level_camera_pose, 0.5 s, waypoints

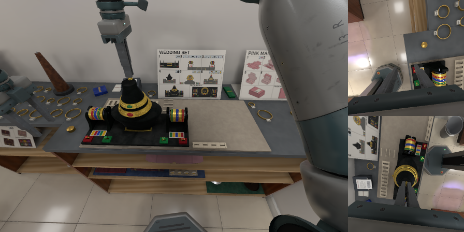R -167 234 449, 0 100 0, -2 0 -100, 6. L -478 365 302, 0 100 0, 2 0 100, 60. Base. Head -6 46. Camera 550, 0 72 69, 100 0 0
R458558362500600500498500400006 L380591326500600500502500600060 B500500500 E500500

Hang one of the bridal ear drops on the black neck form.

R459558362500600500498500400007 L381591326
